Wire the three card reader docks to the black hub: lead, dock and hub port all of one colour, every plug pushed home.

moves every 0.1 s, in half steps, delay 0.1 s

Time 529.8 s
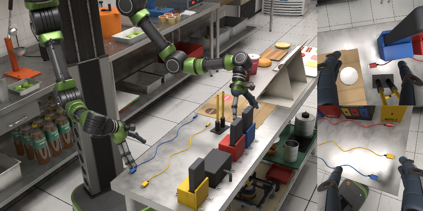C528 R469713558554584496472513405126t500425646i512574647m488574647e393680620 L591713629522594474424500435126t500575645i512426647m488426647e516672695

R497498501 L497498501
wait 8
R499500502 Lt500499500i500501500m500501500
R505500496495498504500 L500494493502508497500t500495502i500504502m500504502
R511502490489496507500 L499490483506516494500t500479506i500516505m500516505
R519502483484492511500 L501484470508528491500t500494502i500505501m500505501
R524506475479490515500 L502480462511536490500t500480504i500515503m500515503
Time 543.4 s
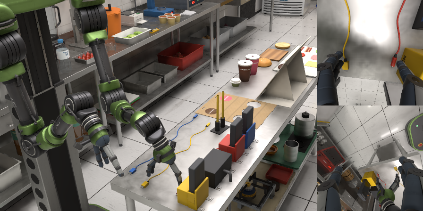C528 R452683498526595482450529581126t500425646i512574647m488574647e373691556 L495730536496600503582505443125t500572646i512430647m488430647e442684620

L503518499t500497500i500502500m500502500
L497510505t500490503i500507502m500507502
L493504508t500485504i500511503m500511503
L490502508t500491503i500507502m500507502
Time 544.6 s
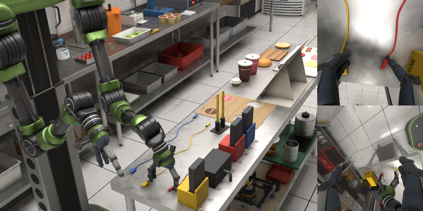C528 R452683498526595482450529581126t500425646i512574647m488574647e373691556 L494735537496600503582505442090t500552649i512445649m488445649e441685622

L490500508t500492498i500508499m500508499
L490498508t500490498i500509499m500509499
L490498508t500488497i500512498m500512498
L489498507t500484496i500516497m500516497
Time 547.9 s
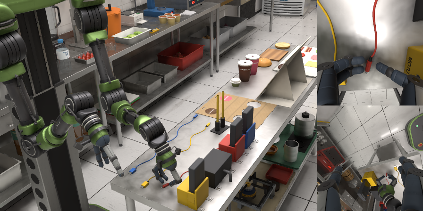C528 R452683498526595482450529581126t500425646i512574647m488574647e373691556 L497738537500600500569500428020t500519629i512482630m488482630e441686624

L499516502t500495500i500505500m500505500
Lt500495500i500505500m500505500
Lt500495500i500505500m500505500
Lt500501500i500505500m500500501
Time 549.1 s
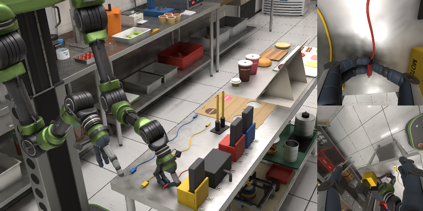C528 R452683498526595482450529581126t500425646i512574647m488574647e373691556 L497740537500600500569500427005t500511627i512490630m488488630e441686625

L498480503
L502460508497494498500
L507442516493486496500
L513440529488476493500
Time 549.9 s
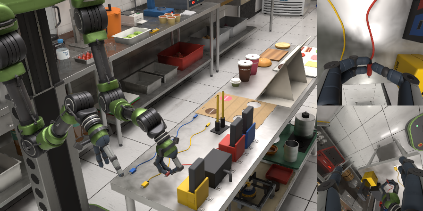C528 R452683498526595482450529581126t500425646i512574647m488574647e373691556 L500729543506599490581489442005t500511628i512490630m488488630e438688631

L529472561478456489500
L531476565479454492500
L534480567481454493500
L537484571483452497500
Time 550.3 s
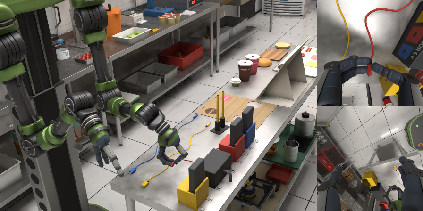C528 R452683498526595482450529581126t500425646i512574647m488574647e373691556 L505725552515597481591479465005t500511628i512490630m488488630e434691639

L540486573485452498500
L542490574488452500500
L544492575490450501500
L546494574493450503500
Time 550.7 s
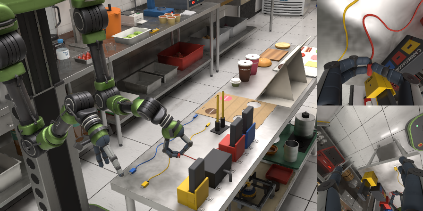C528 R452683498526595482450529581126t500425646i512574647m488574647e373691556 L512723564521595477597477491005t500511628i512490630m488488630e431692644

L548494575494450506500
L549494574496450507500
L547494573498450508500
L546498572498450511500
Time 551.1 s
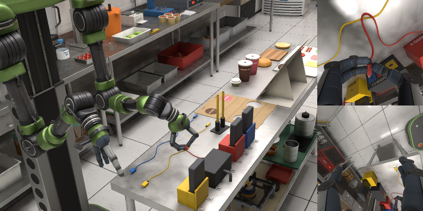C528 R453683498526595482450529581126t500425646i512574647m488574647e373691556 L520722575524595480596480519004t500511628i512490630m488488630e432692645

L547500570500452512500
L546504567501452514500
L546506563504454516500
L544510559505454519500
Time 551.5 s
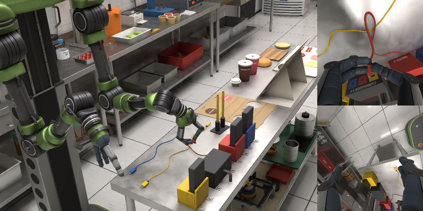C528 R453683498526595482450529581126t500425646i512574647m488574647e373691556 L527722586522597486589487543004t500511628i512490630m488488630e436691643

L543512556507454520500
L541516552507454523500
L541520548509456524500
L542520543509460524500
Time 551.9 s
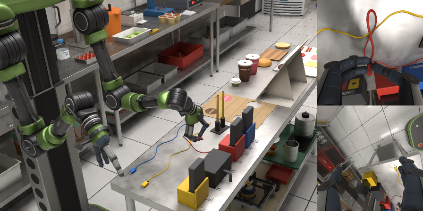C528 R453683498526595482450529581126t500425646i512574647m488574647e373691556 L534725595513599493577495564004t500511628i512490630m488488630e444689639

L538522537508464521500
L538522525508470519500
L534524513506478513500
L525516505505486508500
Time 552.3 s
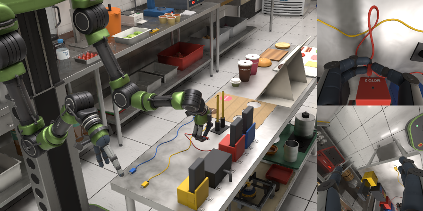C528 R453683498526595482450529581126t500425646i512574647m488574647e373691556 L540729600502600499563500578004t500511628i512490630m488488631e455685634

hold
hold
hold
hold
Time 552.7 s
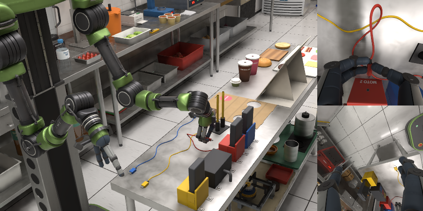C528 R453683498526595482450529581126t500425646i512574647m488574647e373691556 L543731601499600500560500580004t500511628i512490630m488488631e459682632

hold
L510502492
L522502483
L533504476500502500500
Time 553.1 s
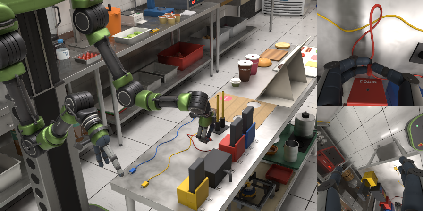C528 R453683498526595482450529581126t500425646i512574647m488574647e373691556 L544731600499600500560500580004t500511628i512490630m488488631e460682632

L536504475
L535502477
L528500480
L524498484
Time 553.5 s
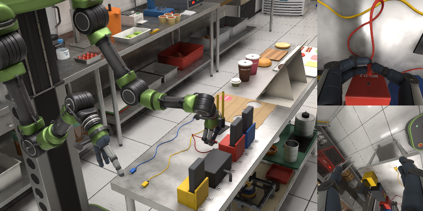C528 R453683498526595482450529581126t500425646i512574647m488574647e373691556 L549732596499600501560500580004t500511628i512490630m488488631e465679628

L520498486
L516498489
L513498489
L510498492
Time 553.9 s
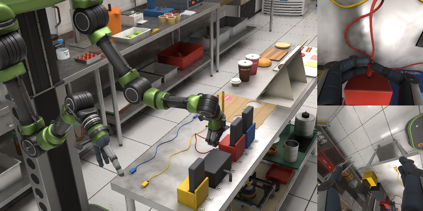C528 R453683498526595482450529581126t500425646i512574647m488574647e373691556 L553732594499600501560500580004t500511628i512490630m488488631e469676626

hold
hold
hold
hold
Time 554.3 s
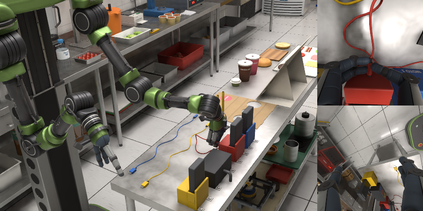C528 R452683498526595482450529581126t500425646i512574647m488574647e373691556 L554732593499600501560500580003t500510627i512490630m488488630e470675625

hold
hold
L505496496t500491495i500508496m500509495
L510496494t500489493i500510494m500511494
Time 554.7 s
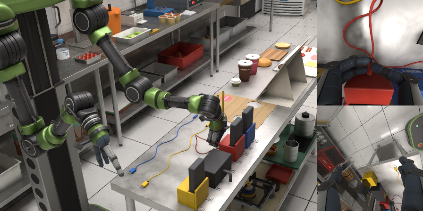C528 R453683498526595482450529581126t500425646i512574647m488574647e373691556 L554732593499600501560500580003t500510627i512490630m488488630e470675625

L515496490
L516498489i500511493m500511494
L517498487
L520498486
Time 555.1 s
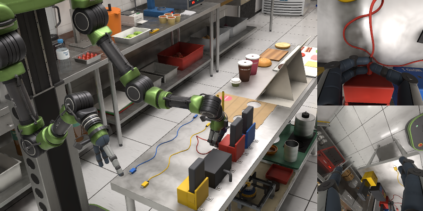C528 R452683498526595482450529581126t500425646i512574647m488574647e373691556 L555732593499600501560500580002t500508626i512490630m488489630e471673624

hold
hold
L518498490
hold
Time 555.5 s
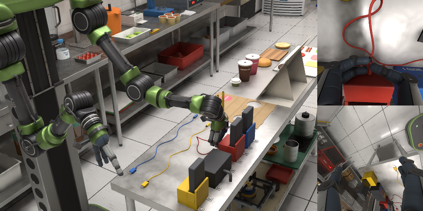C528 R452683498526595482450530581126t500425646i512574647m488574647e373691556 L555732592499600501560500580002t500508626i512490630m488489630e473672623

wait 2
L515496490
hold
L519494488
L524494484
L525494482
hold
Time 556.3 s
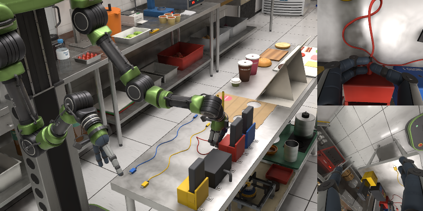C528 R452683498526595482450530581126t500425646i512574647m488574647e373691556 L555732592498600501560500580002t500508626i512490630m488489630e473672623

hold
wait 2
L523494486t500489493m500512493
L522492487i500512493
L526492483
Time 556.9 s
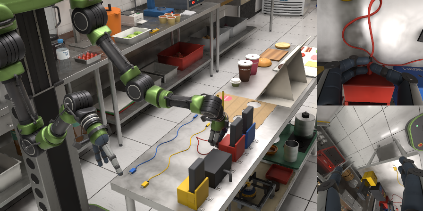C528 R452683498526595481450530581126t500425646i512574647m488574647e373691556 L555732592498600501560500580002t500508626i512490630m488489630e473672623

L531492479
hold
L532492477
hold
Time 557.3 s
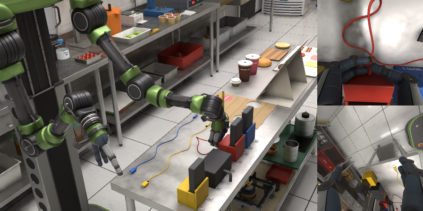C528 R451683498526595481450530581126t500425646i512574647m488574647e373691556 L555732592498600502560500580002t500508626i512490631m488489630e474671623

L531492479
hold
hold
L532492477
hold
hold
L535492477
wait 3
L523492486
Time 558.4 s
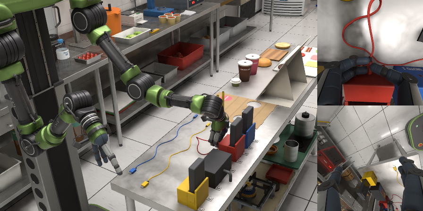C528 R451682498526595481450530581126t500425646i512574647m488574647e373691556 L555732592498600502560500580002t500508626i512490631m488489630e474671622

L511492493
L503494499
L499494502
L497494501
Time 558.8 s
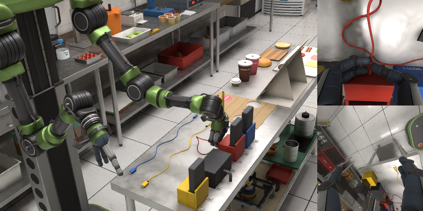C528 R452683498526595481450529581126t500425646i512574647m488574647e373691556 L555731592499600501560500580002t500508626i512490630m488489630e473672623

hold
hold
hold
hold
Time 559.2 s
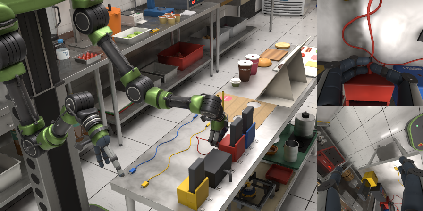C528 R453683497526595482450529581126t500425646i512574647m488574647e373691556 L555731592499600501560500580002t500509627i512490630m488489630e472674624

hold
Lt500491494i500509495m500509495
L500496500t500497498i500503498m500503498
Lt500501500i500499500m500499500
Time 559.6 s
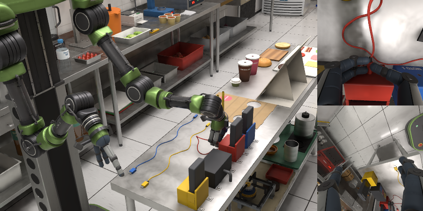C528 R453683498526595482450529581126t500425646i512574647m488574647e373691556 L555731592499600501560500580002t500509627i512491630m488489631e471674624

L500494500t500502500i500498500m500498500
L500486500t500504500i500496500m500497500
L499472502t500505500i500495500m500496500
L492456505t500507502i500492500m500495500
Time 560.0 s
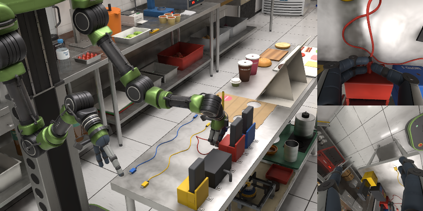C528 R452683498526595482450529581126t500425646i512574647m488574647e373691556 L555730592499600501560500580006t500511627i512489631m488487631e472673624

L483440513t500506502i500494500
L468424523498500496500i500497500
L454412533495500492500
L439418543491500480500t500502501
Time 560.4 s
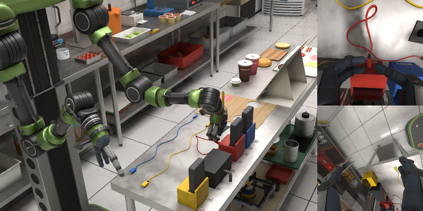C528 R453683498526595482450529581126t500425646i512574647m488574647e373691556 L554722593500600500560500580018t500517628i512482631m488483631e470675625

L431436550487500471500t500501501
L437462544486500466500
L451480531485500463500
L469490521486500468500
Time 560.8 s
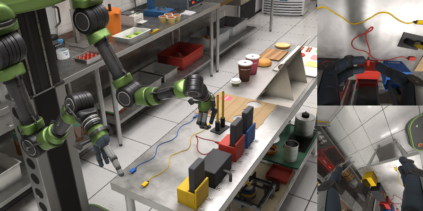C528 R453683498526595482450529581126t500425646i512574647m488574647e373691556 L545711600513599494560497580020t500519629i512482631m488482631e457684633

L481494512488500474500
L489498507491500483500
hold
hold
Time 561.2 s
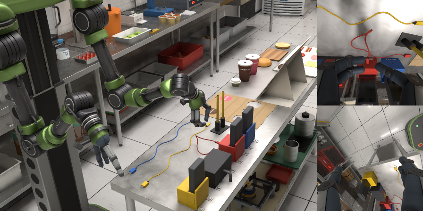C528 R453683498526595482450529581126t500425646i512574647m488574647e373691556 L541710602528595487559493580020t500519629i512482631m488482631e447688639

L497498501
hold
hold
Lt500503502i500498502m500498502
Lt500515512i500487511m500486511
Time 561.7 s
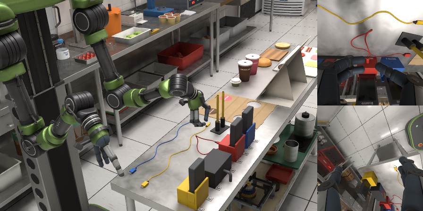C528 R453683498526595482450529581126t500425646i512574647m488574647e373691556 L541710602530595486559493580020t500519629i512482631m488482631e446689640

Lt500535518i500466517m500466517
Lt500547514i500457514m500457514
Lt500540504i500462505m500462505
Lt500524498i500475499m500475499
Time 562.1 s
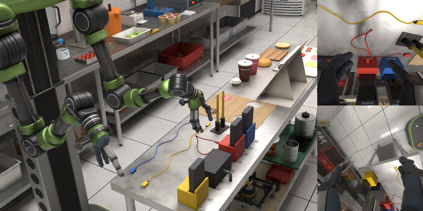C528 R453683498526595482450529581126t500425646i512574647m488574647e373691556 L541710602530595486559493580097t500559648i512445649m488445649e446689640

Li500487498m500486498
hold
hold
L486500489501508498500t500491500i500508500m500509500
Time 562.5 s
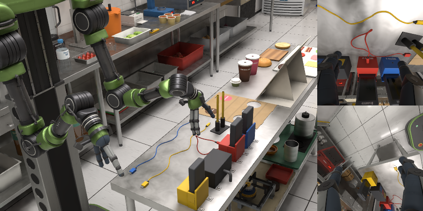C528 R453683498526595482450529581126t500425646i512574647m488574647e373691556 L541710602530595486559493580126t500575645i512427647m488426647e446689640

L472500476504516498500t500488500i500512500m500512500
L454502461504526498500t500489500i500511500m500511500
L440502448505534499500t500489499i500510499m500510499
L427504438507542497500t500489500i500510500m500511500
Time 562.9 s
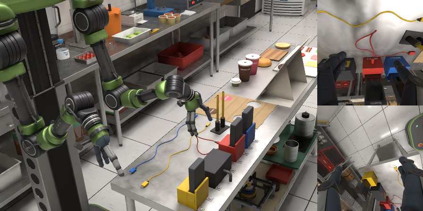C528 R453683498526595482450529581126t500425646i512574647m488574647e373691556 L537710598529595485566491575107t500563646i512439647m488438647e443689640

L421504430507546497500t500489500i500511500m500511500
L418506427507548497500t500488500i500511500m500511500
L419506426507550497500t500488500i500511500m500511500
L418506427508550495500t500488500i500511500m500511500
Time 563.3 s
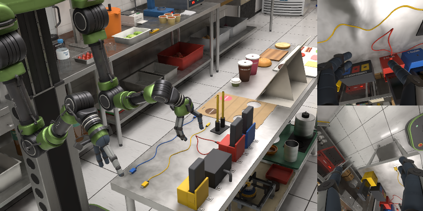C528 R452683498526595482450529581126t500425646i512574647m488574647e373691556 L525711587527595482582487556080t500549646i512452647m488452647e437691642

L419506426506550494500t500488500i500512500m500512500
L416506426505550496500t500488500i500512500m500512500
L418506427505550496500t500488500i500512500m500512500
L419508428507550497500t500488500i500512500m500512500
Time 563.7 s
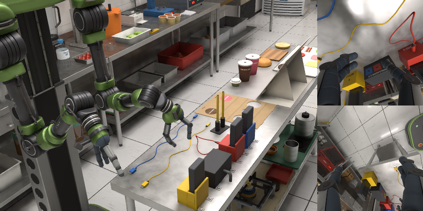C528 R453683498526595482450529581126t500425646i512574647m488574647e373691556 L512712575524595479594483531052t500534646i512465647m488465647e431692645

L421508430508550498500t500492500
L421508430509550501500t500493498i500506498m500506498
L424510432511550502500t500497500i500503500m500503500
L426512433512548503500t500494499i500505499m500504499
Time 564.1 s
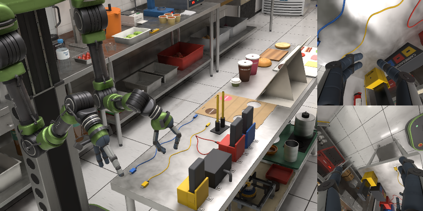C528 R453683498526595482450529581126t500425646i512574647m488574647e373691556 L499714564519596478598481504031t500524645i512476646m488476646e429692646

L430514435514548504500t500486495i500511497m500511497
L433516437516546505500t500498500i500502500m500502500
L438516440519546507500t500492497i500507498m500507498
L442520445521544508500t500508503i500496502m500497502
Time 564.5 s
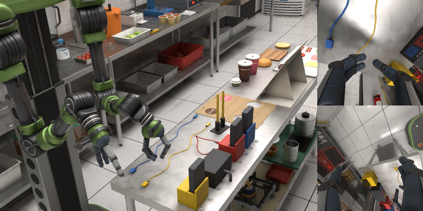C528 R452683498526595482450529581126t500425646i512574647m488574647e373691556 L488716553512598482596484477017t500516643i512482645m488482645e429692642

L446522449522544511500
L451528454523540512500
L456532460522536511500t500503501
L466540471518528509500
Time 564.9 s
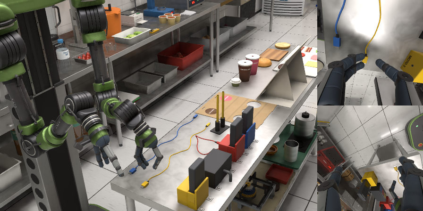C528 R452683498526595482450529581126t500425646i512574647m488574647e373691556 L480721545504600493588493454025t500522645i512479646m488480646e431690636

L476544481512520507500
L486534489507512504500
L493520496
hold
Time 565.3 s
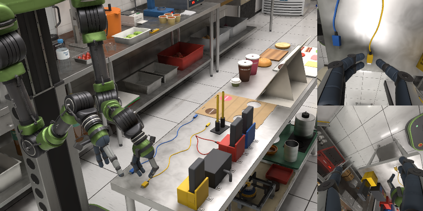C528 R452683497526595482450529581126t500425646i512574647m488574647e373691556 L476727542500600500583500444026t500522646i512479647m488480647e432689631

L499502502
hold
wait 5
L500520500500502500500
L499538497500504500500
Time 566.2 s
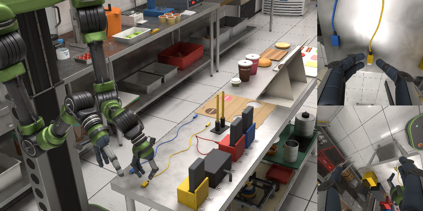C528 R452683498526595482450529581126t500425646i512574647m488574647e373691556 L476727542500600500583500444026t500522646i512479647m488480647e432689631

L499548497
L498542499t500496500i500504500m500504500
L499532502t500495500i500505500m500505500
L499522502t500495500i500505500m500505500
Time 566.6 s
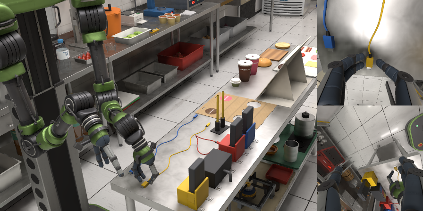C528 R452683498526595482450529581126t500425646i512574647m488574647e373691556 L476734541500600500582500442025t500522646i512480647m488480647e432689632

L499514502t500495500i500505500m500505500
Lt500495500i500505500m500505500
Lt500501500i500505500m500501500
Lt500501500i500505500
